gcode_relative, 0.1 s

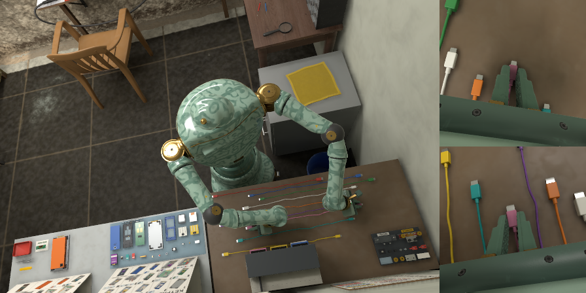R 474 -121 16, -22 -61 -76, -94 34 0, 14. L 639 361 16, 24 59 -77, 93 -37 1, 11. Base. Camera 727 -106 1577, -41 3 -91, 48 86 -18

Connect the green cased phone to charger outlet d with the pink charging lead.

T1 G91 G1 X-0.3 Y-0.2 Z4.5 A0.0 B0.0 C0.0 S0.3
T2 G91 G1 X0.1 Y0.2 Z4.5 A0.0 B0.0 C0.0 S0.0
